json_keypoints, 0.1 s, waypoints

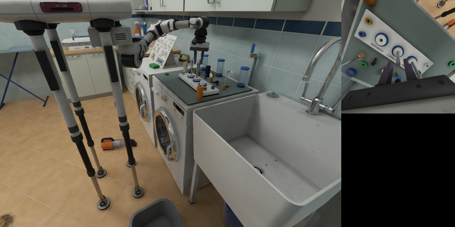R 647 -93 1022, -1 0 -100, -76 65 1, 30. Base. Camera 78 -1023 1307, 31 78 -53, 93 -38 -1
{"arm": {"points": [649.0, -92.9, 1141.7, 666.1, -109.2, 1021.5, 628.5, -76.7, 1022.0]}, "base": [0.0, 0.0, 0.000]}

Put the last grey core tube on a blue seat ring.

{"arm": {"points": [651.7, -87.3, 1156.7, 669.9, -103.5, 1036.6, 632.5, -70.6, 1036.8]}, "base": [0.3, -0.1, 0.000]}
